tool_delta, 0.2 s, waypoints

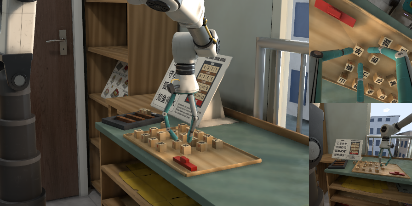R 95 431 1439, 0 100 0, -43 0 90, 42, tips 0 -27 199, 24 13 200, -24 13 200. Base. Camera 1267, 0 22 98, 100 0 0

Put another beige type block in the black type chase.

R501493501501500500499i500500500m500500500 B500500500
